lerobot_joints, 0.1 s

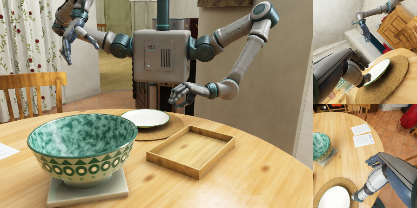R joints 151 71 61 120 68 106 -98, 470 -212 1005, 17 57 -80, 52 -74 -42, 93, tips 15 -10 122, 21 103 119, 4 105 123, -13 105 119, -28 101 98. L joints 159 52 -17 135 -131 60 -4, 395 118 817, 34 -66 -67, -23 63 -74, 18, tips 15 -31 122, 21 -64 123, 4 -64 123, -12 -64 120, -27 -66 108. Torso joints 636. Camera 1407 278 1146, -93 -21 -31, -22 97 0
{"right_j1.pos": 150.9, "right_j2.pos": 70.7, "right_j3.pos": 61.5, "right_j4.pos": 119.9, "right_j5.pos": 67.8, "right_j6.pos": 106.4, "right_j7.pos": -98.1, "right_grip.pos": 100, "right_thumb_x.pos": 14.8, "right_thumb_y.pos": -9.7, "right_thumb_z.pos": 122.0, "right_index_x.pos": 21.3, "right_index_y.pos": 103.4, "right_index_z.pos": 119.1, "right_middle_x.pos": 3.9, "right_middle_y.pos": 105.1, "right_middle_z.pos": 122.9, "right_ring_x.pos": -12.6, "right_ring_y.pos": 105.4, "right_ring_z.pos": 119.5, "right_little_x.pos": -28.4, "right_little_y.pos": 101.5, "right_little_z.pos": 98.4, "left_j1.pos": 159.1, "left_j2.pos": 52.2, "left_j3.pos": -17.4, "left_j4.pos": 134.9, "left_j5.pos": -131.0, "left_j6.pos": 59.7, "left_j7.pos": -4.2, "left_grip.pos": 20, "left_thumb_x.pos": 15.2, "left_thumb_y.pos": -30.6, "left_thumb_z.pos": 121.7, "left_index_x.pos": 21.0, "left_index_y.pos": -64.1, "left_index_z.pos": 122.9, "left_middle_x.pos": 3.9, "left_middle_y.pos": -64.0, "left_middle_z.pos": 122.9, "left_ring_x.pos": -12.5, "left_ring_y.pos": -64.4, "left_ring_z.pos": 119.7, "left_little_x.pos": -27.4, "left_little_y.pos": -66.4, "left_little_z.pos": 108.0, "t1.pos": 635.8}

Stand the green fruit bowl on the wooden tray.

{"right_j1.pos": 150.7, "right_j2.pos": 70.5, "right_j3.pos": 61.2, "right_j4.pos": 119.7, "right_j5.pos": 67.0, "right_j6.pos": 105.6, "right_j7.pos": -98.8, "right_grip.pos": 100, "right_thumb_x.pos": 14.8, "right_thumb_y.pos": -3.7, "right_thumb_z.pos": 122.0, "right_index_x.pos": 21.3, "right_index_y.pos": 97.9, "right_index_z.pos": 120.6, "right_middle_x.pos": 3.9, "right_middle_y.pos": 99.1, "right_middle_z.pos": 122.9, "right_ring_x.pos": -12.6, "right_ring_y.pos": 99.3, "right_ring_z.pos": 119.5, "right_little_x.pos": -28.4, "right_little_y.pos": 97.5, "right_little_z.pos": 100.4, "left_j1.pos": 159.1, "left_j2.pos": 52.0, "left_j3.pos": -16.7, "left_j4.pos": 134.7, "left_j5.pos": -130.2, "left_j6.pos": 59.2, "left_j7.pos": -4.0, "left_grip.pos": 24, "left_thumb_x.pos": 15.2, "left_thumb_y.pos": -25.7, "left_thumb_z.pos": 121.7, "left_index_x.pos": 21.0, "left_index_y.pos": -69.1, "left_index_z.pos": 122.9, "left_middle_x.pos": 3.9, "left_middle_y.pos": -69.0, "left_middle_z.pos": 122.9, "left_ring_x.pos": -12.5, "left_ring_y.pos": -69.4, "left_ring_z.pos": 119.7, "left_little_x.pos": -27.4, "left_little_y.pos": -71.5, "left_little_z.pos": 108.0, "t1.pos": 635.9}
